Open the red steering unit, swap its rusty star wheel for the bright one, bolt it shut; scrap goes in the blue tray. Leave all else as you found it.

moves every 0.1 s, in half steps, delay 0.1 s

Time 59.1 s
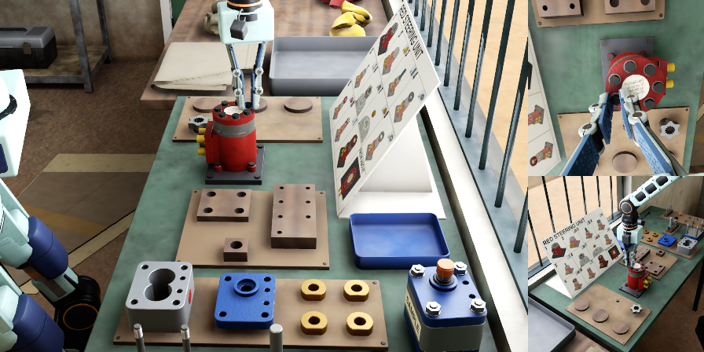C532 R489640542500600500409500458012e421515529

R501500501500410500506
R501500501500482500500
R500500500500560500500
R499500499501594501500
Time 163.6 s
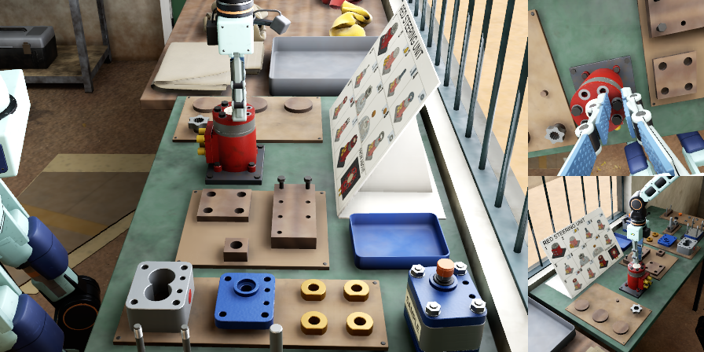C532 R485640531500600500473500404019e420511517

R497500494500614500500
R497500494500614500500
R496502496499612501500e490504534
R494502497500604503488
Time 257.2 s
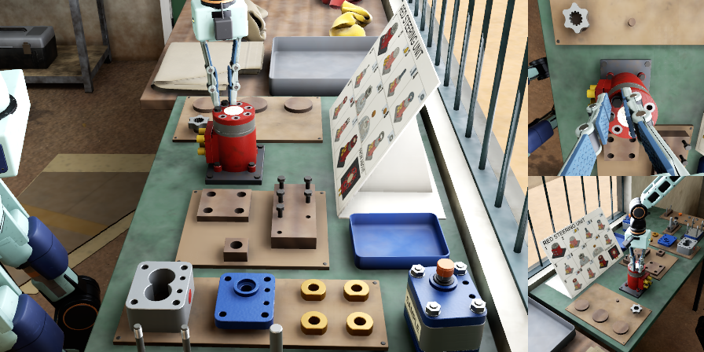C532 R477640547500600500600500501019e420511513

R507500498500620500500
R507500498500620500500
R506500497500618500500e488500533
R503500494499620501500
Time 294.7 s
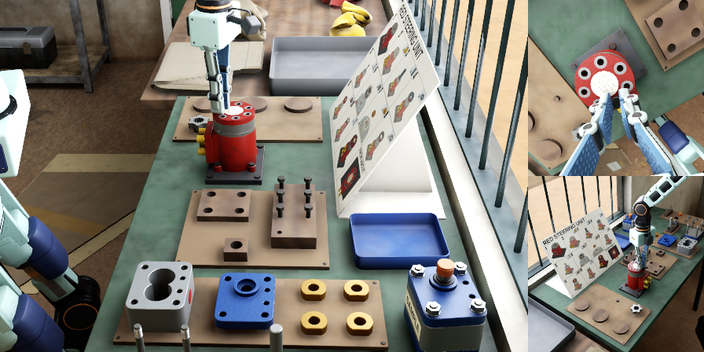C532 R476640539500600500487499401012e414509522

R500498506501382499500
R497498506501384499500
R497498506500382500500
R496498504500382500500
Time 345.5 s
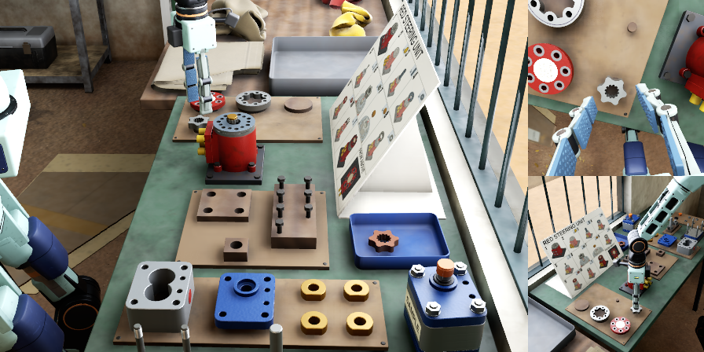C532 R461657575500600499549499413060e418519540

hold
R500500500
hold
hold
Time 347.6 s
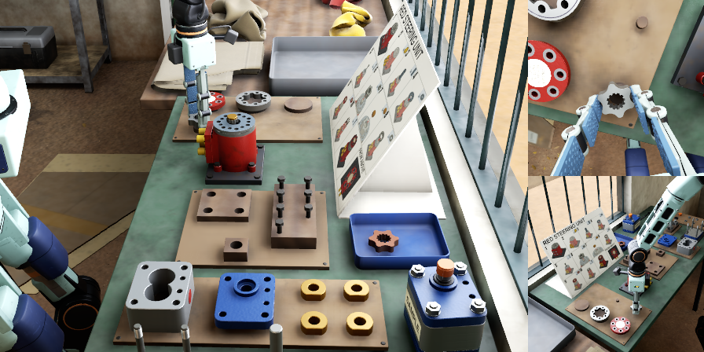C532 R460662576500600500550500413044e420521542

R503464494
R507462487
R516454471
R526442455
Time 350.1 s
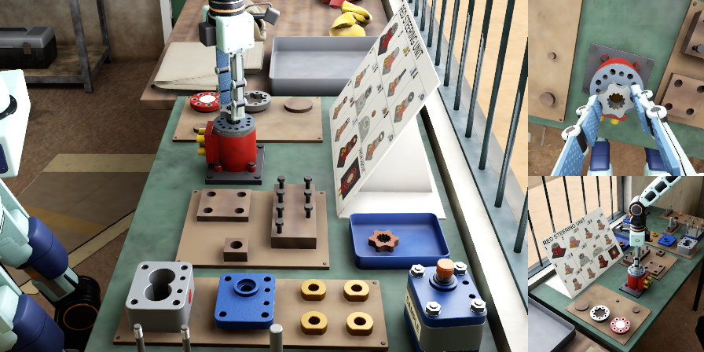C532 R481642539500600500547500412044e420511519

R500504500
R500504500
R500504500
R500504500
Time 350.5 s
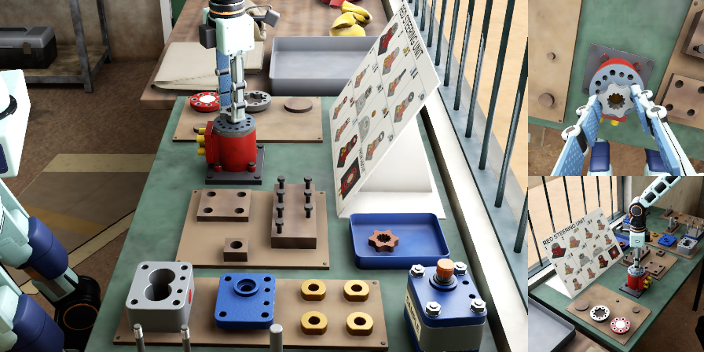C532 R481643539500600500547500412044e420512519

R500504500
hold
hold
hold
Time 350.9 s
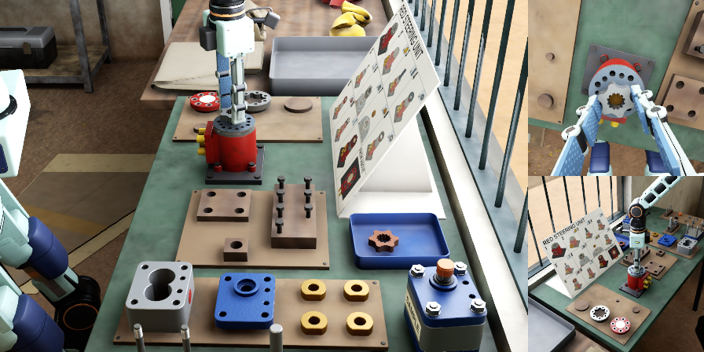C532 R481643539500600500547500412044e420512519

R500504500
R500510500
R500512500
R500508500
R500504500
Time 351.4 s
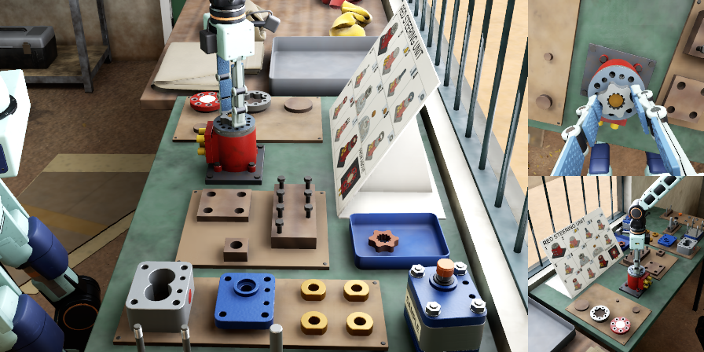C532 R481645539500600500547500412044e422513520

hold
hold
R500502500500500500510
R500502500500500500509
hold
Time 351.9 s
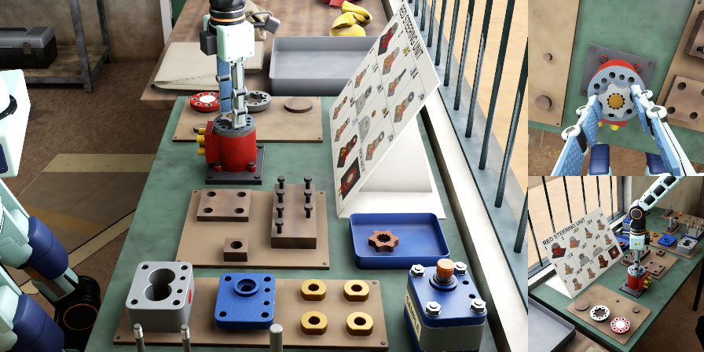C532 R481646539500600500547500412047e422513520

hold
R500490500
R500474500
R500458503500500500540
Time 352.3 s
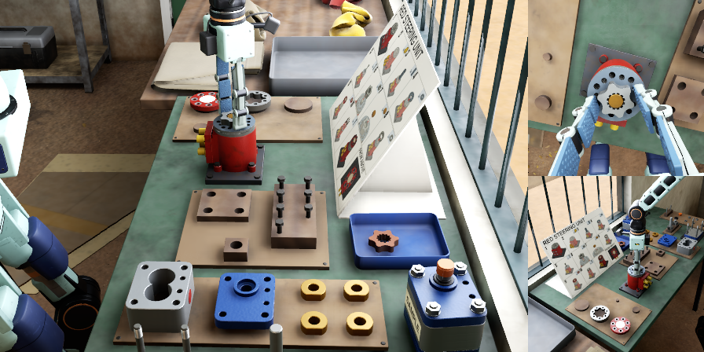C532 R481644539500600500547500412053e420512519

R499452507500500500540
R502462521500500500540
R504478542500498500535
R508492571499496501500e505512535
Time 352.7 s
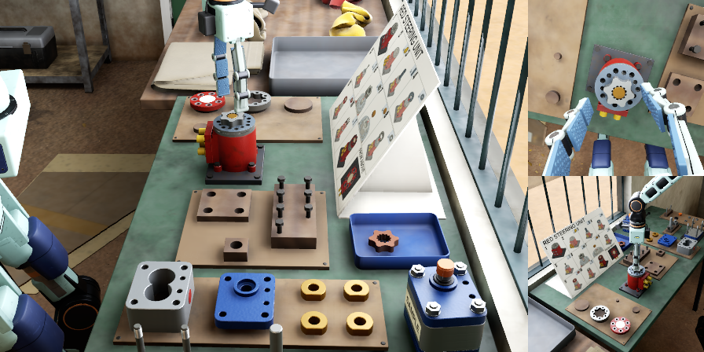C532 R482635542500600500547500412085e417510520

R511500596499494501500e514522549
R515512613500494500500
R513526620500492500500
R513544620501492499500
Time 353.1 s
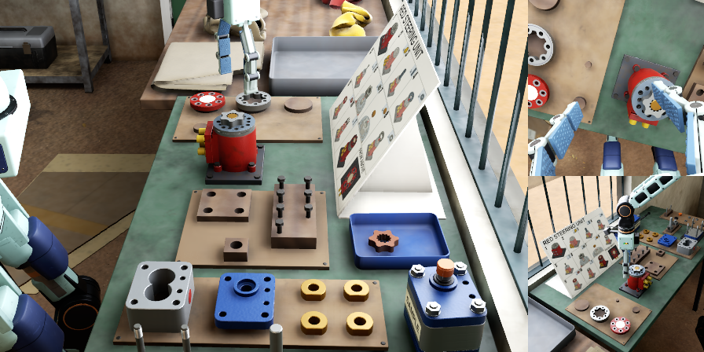C532 R485638567499600499552500415100e422517532

R513558617501494499500
R513562609501494499500
R513564606503494500500
R511554590503494500500
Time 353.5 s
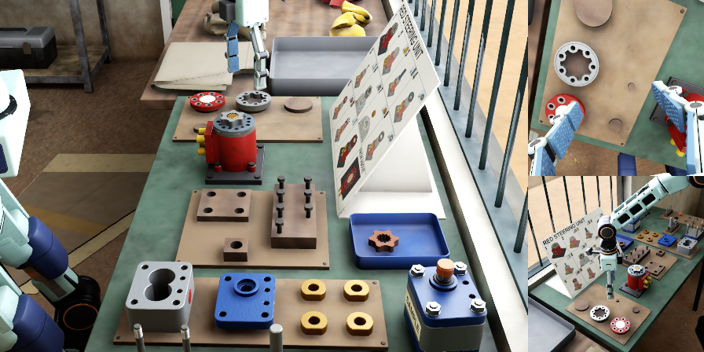C532 R487649589499600499556499417100e430532546

R508542571
R506532547503498497500
R505528521
R503520506
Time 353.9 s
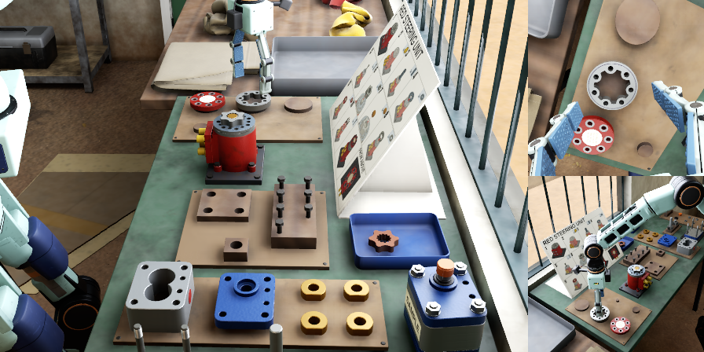C532 R489659602500600500558500418100e432542553

R501510501
hold
hold
hold
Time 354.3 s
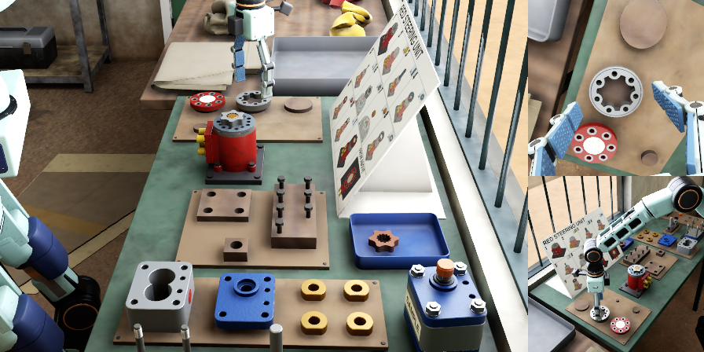C532 R489660603500600500558500418100e433542553

R500510500
R500522500
R500530500
R500530500
R500524500
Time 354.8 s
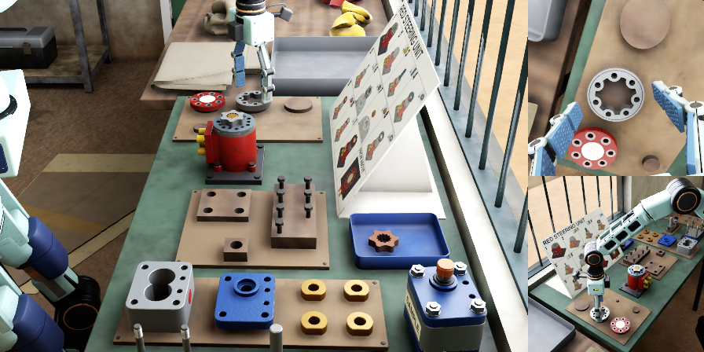C532 R489665603500600500558500418100e434546554

R500516500500500500470
hold
hold
hold
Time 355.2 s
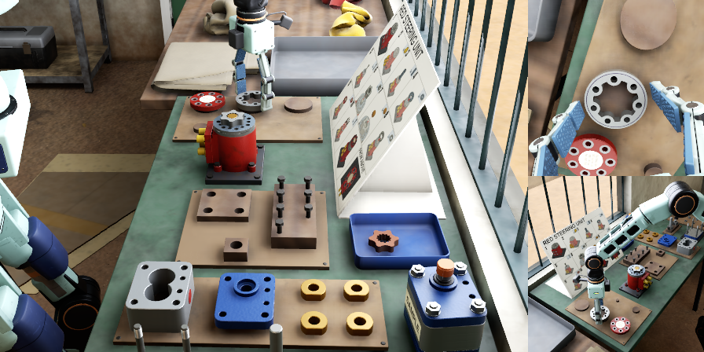C532 R489668603500600500558500418081e434547555

hold
hold
hold
hold
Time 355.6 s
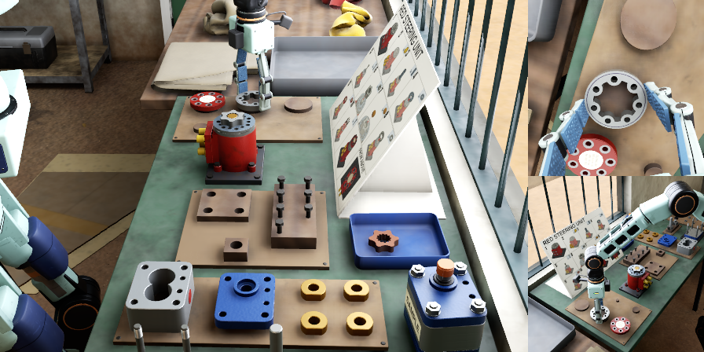C532 R489668603500600500558500418081e434547555

R500488500
R499474499
R499462499
R500460497
R500462489
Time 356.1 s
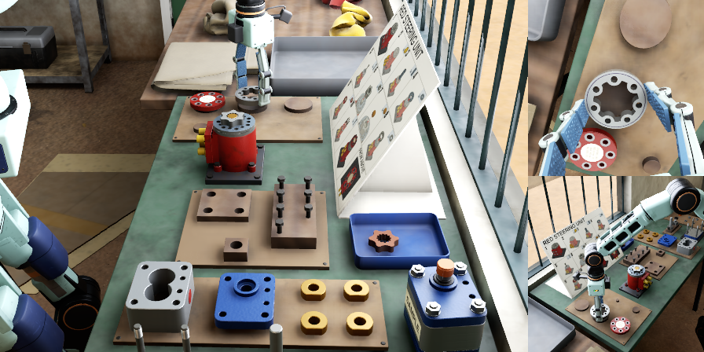C532 R488662602500600500558500418081e433543553

R498462476
R494456451
R494450425
R492442401
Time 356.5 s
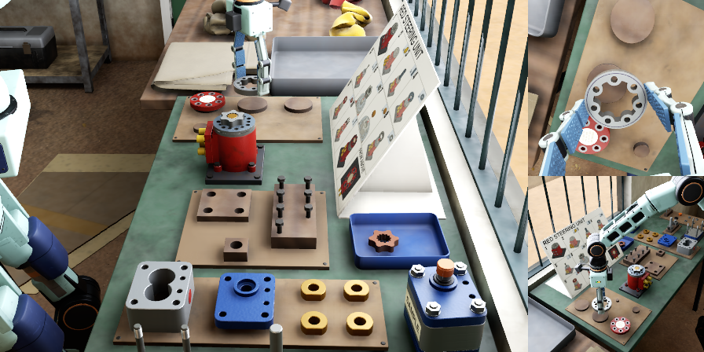C532 R488654595500600500558500418081e430532546

R490436391
R487434386
R487440386
R488456379
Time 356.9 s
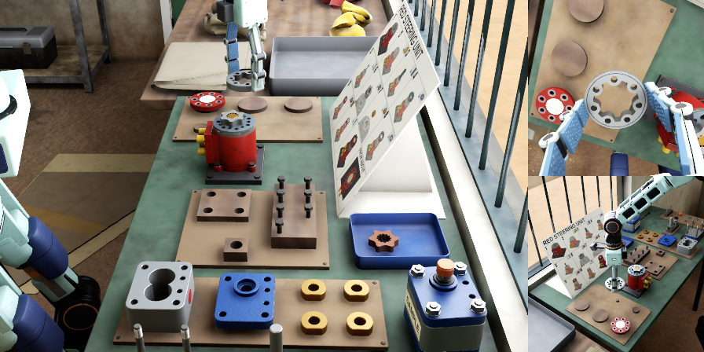C532 R485640571500600501558501418081e423517530

R488474376
R488488390
R492498413
R495508441
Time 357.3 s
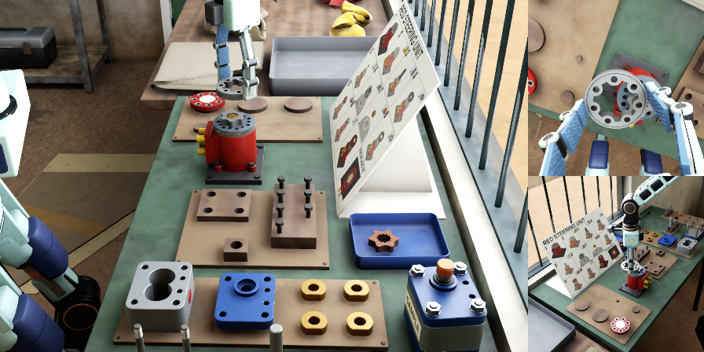C532 R483635546500600501558501418081e418510519

R498518465
R498526484
R500530494
R500518500
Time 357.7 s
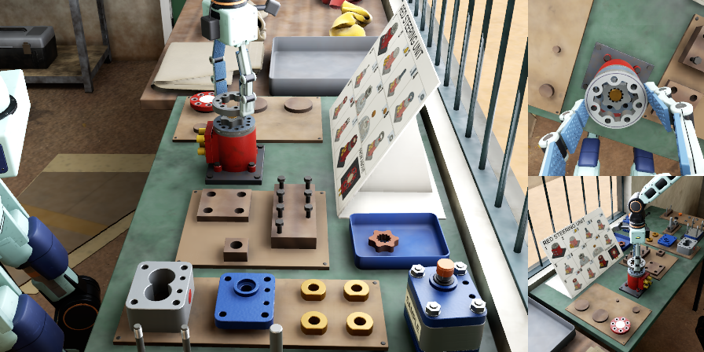C532 R482640539499600500558500418081e420511518

hold
hold
hold
R500500500
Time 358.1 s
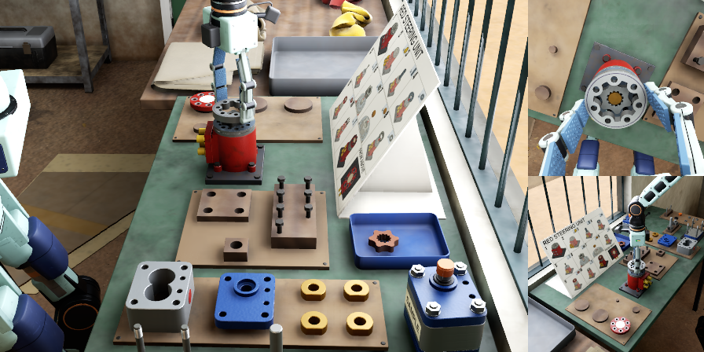C532 R482642539500600500558500418081e420512518

hold
R501502501
R501504501
R500504500
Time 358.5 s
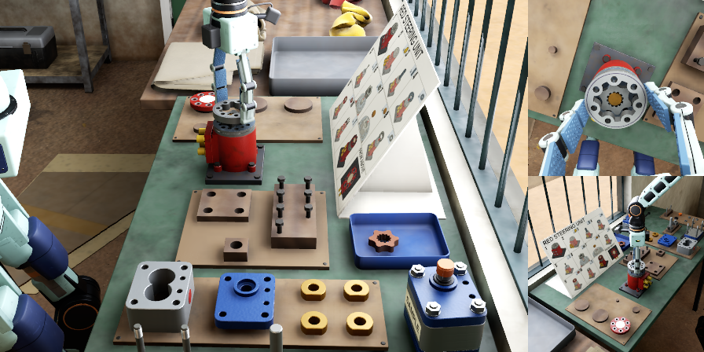C532 R482643539500600500558500418081e421512519

hold
R500500500
R500502500
R500504500
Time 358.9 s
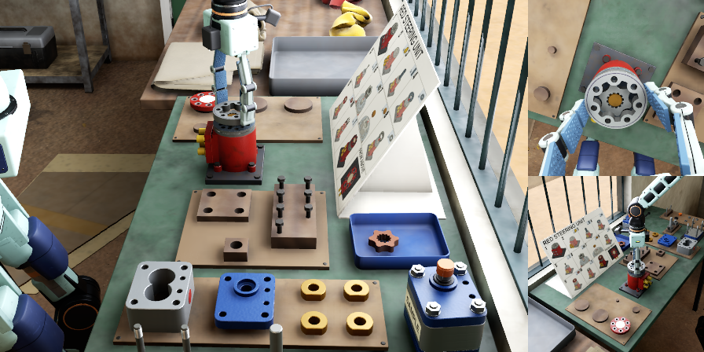C532 R482643539500600500558500418081e421512519

R500506500
hold
hold
hold
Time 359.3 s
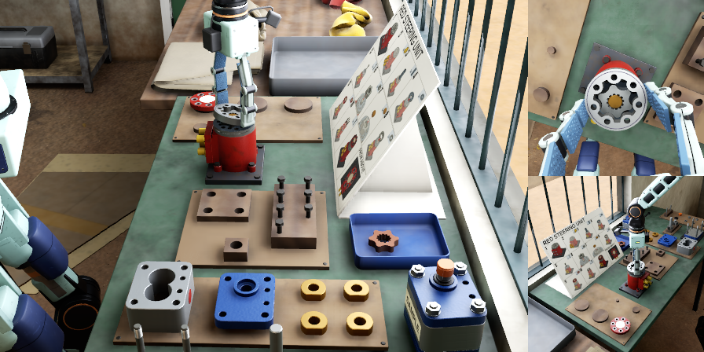C532 R482644539500600500558500418081e422513519

R499506499
R500510500
R500510500
R500508500
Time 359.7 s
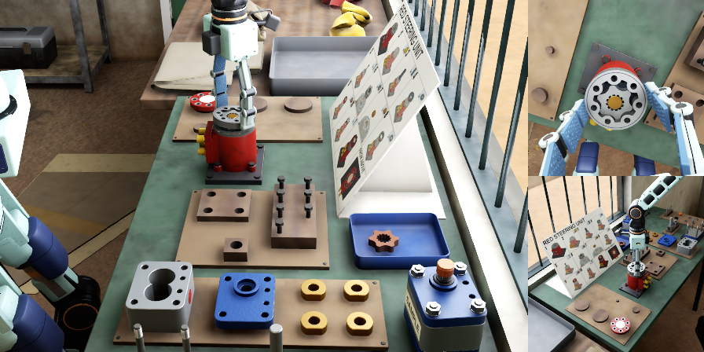C532 R482646539500600500558500418081e423513519

R500506500
hold
hold
R500504500500500500515
hold
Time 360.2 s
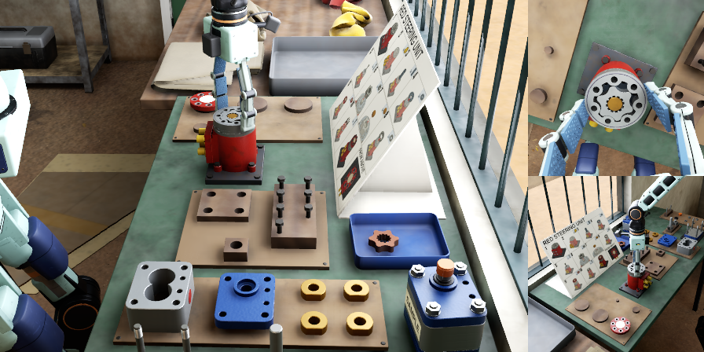C532 R482646539500600500558500418081e423514519

hold
hold
hold
hold
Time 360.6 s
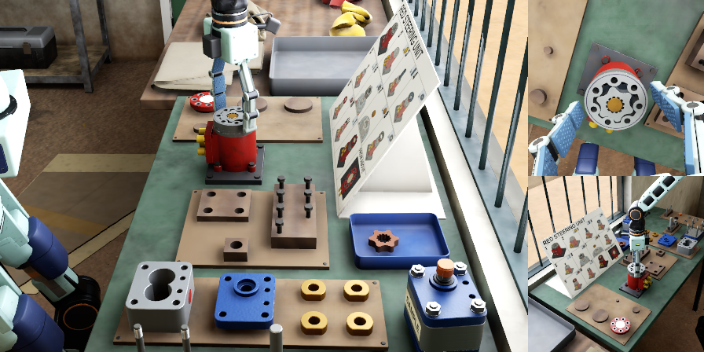C532 R482647539500600500558500418096e423514519

R500488500
R500470500
R499456501500500500504
R497450506
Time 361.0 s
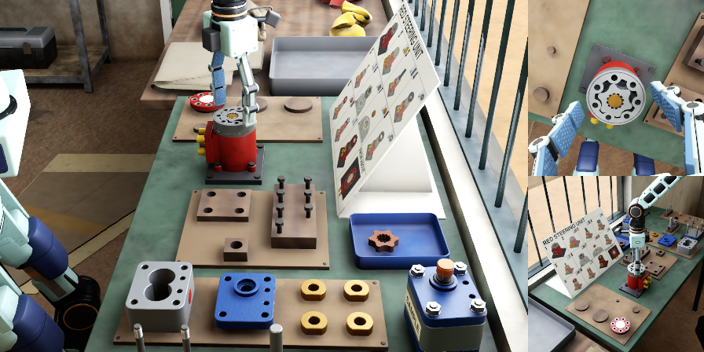C532 R482640539500600500558500418100e420512518

R494458521
R487478543
R478494570
R470500596
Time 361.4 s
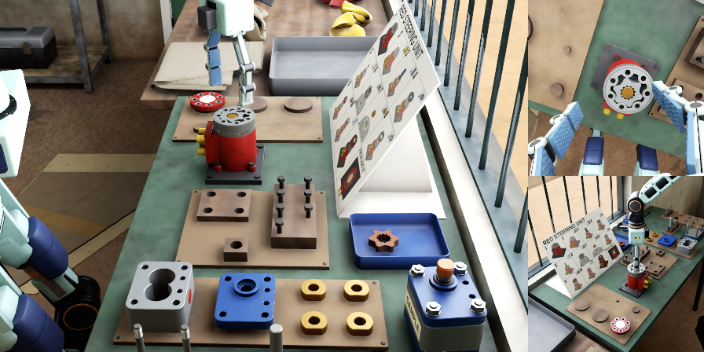C532 R479635551500600500558500418100e416510520

R464512614
R461528623e500522564
R462544619
R462556616
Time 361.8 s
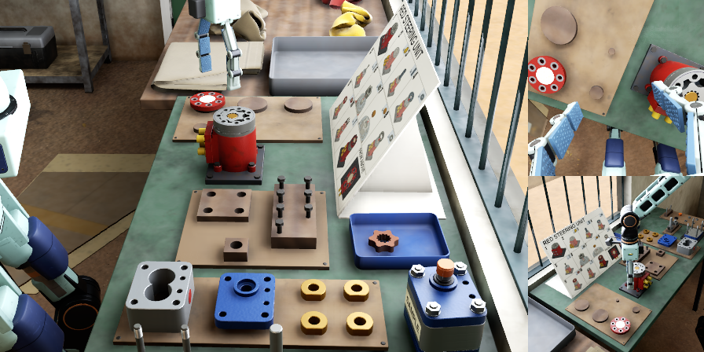C532 R470642577500600499558500418100e416514533

R465562613
R468560607
R470552593
R477542571
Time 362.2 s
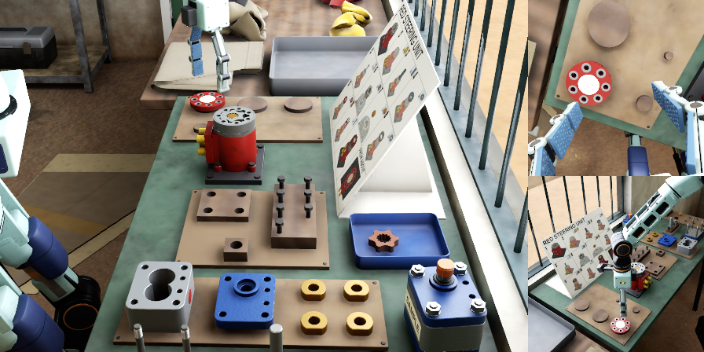C532 R463655599500600499558499418100e419525549

R487532546
R494528524
R497520509
hold
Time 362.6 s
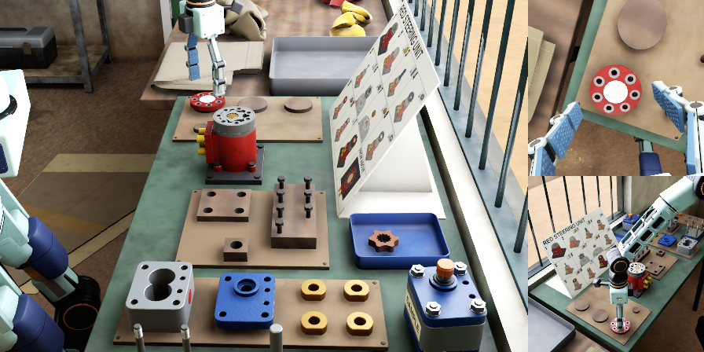C532 R462660603500600500558500418100e419530554

hold
hold
R501500501
R501506501
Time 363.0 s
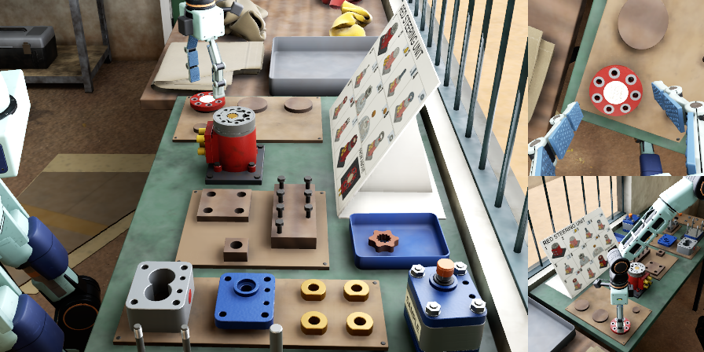C532 R462660603500600500558500418100e420530554

R500516500
R499526499
R499532499
R500528500
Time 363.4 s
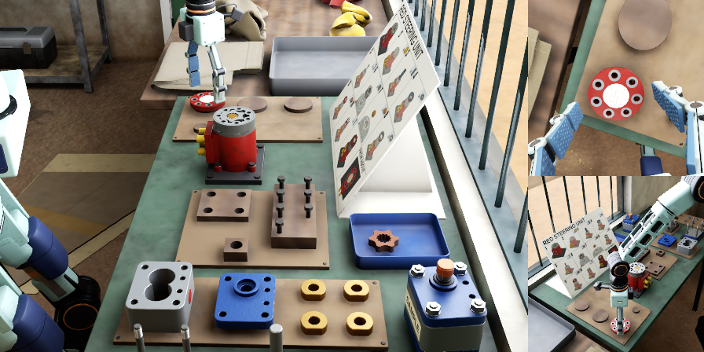C532 R462666603500600500558500418100e421533555

R501518501
R500510500500500500470
hold
R500500500
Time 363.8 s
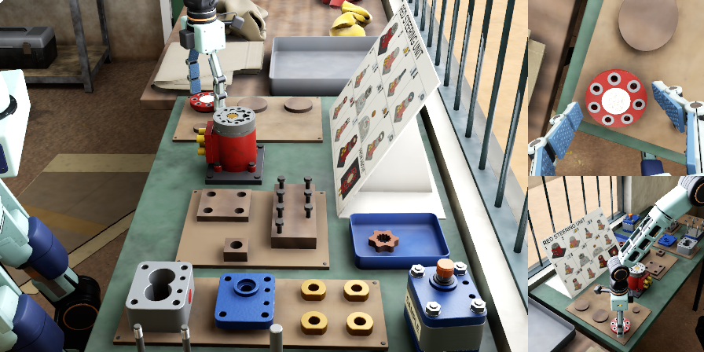C532 R462668603500600500558500418088e422534556

hold
hold
hold
hold
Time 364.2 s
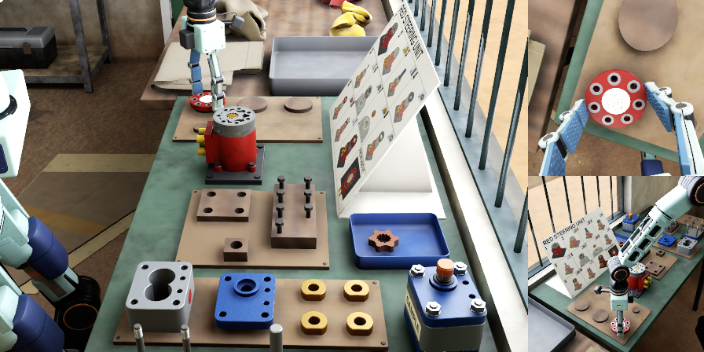C532 R462668603500600500558500418081e422534556

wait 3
R500488500
R500474500
R501464499
R501460496
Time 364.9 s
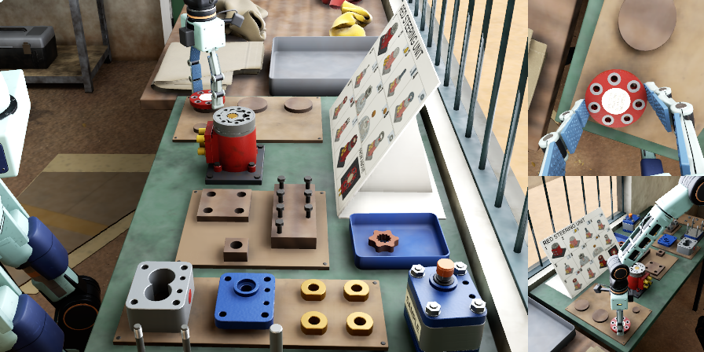C532 R462664603500600500558500418081e421532555

R504460490
R506460479
R513456454
R522450430
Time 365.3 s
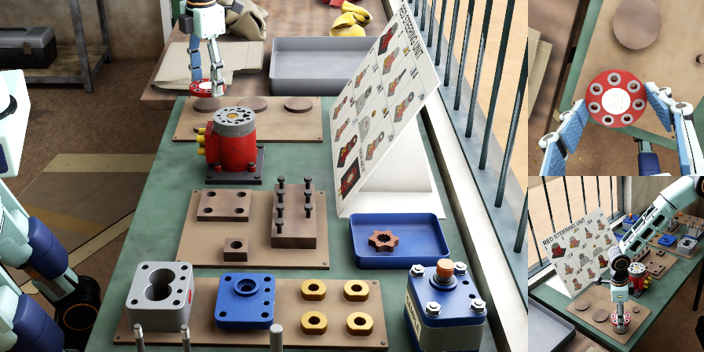C532 R464655598500600500558500418081e419525549

R530440410
R531434397
R531432394
R534434392
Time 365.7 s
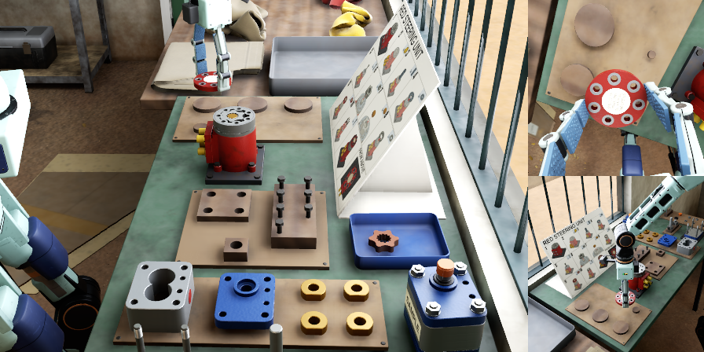C532 R469643579500600501558501418081e416515534

R536446389
R538462384
R535478390
R532490399
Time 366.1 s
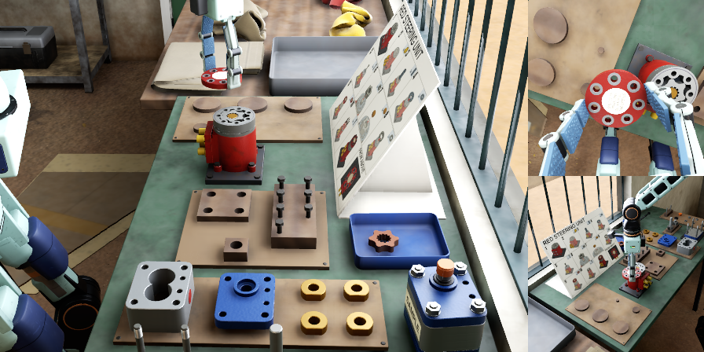C532 R478633552500600501558501418081e414509521

R525498424
R517504447
R509510473
R504516490
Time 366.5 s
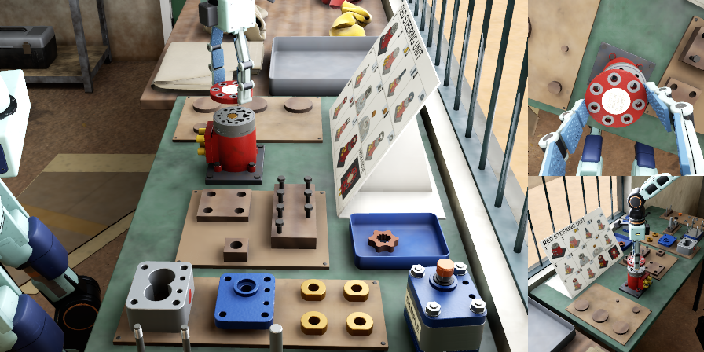C532 R482634539500600500558501418081e416509517

R500512497
hold
hold
hold
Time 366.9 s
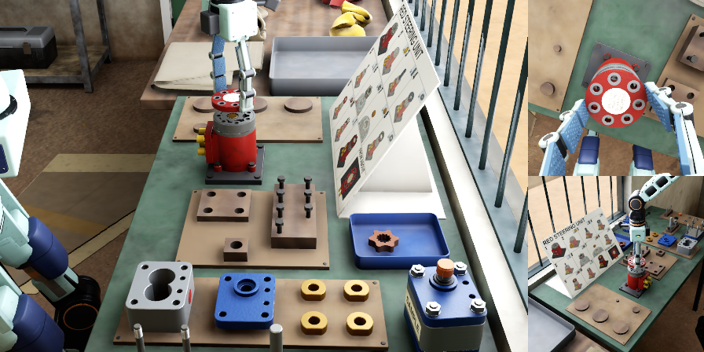C532 R482636539500600500558500418081e417510517

R501510501
R501522501
R501524501
R499520501
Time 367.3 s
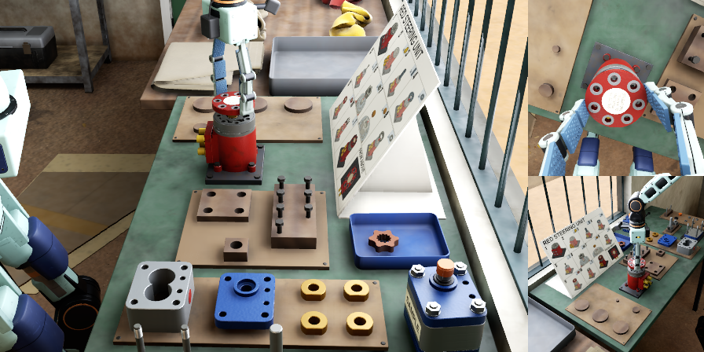C532 R482639539500600500558500418081e419511518

R500514500
R500508500
R499504499
R499502499
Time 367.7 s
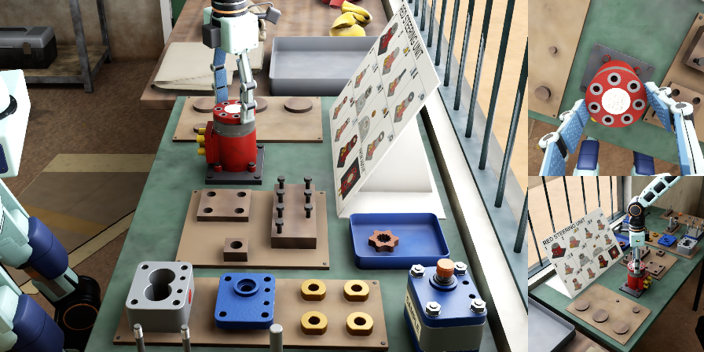C532 R482642539500600500558500418081e421512519

R500502500
hold
R500500500
hold
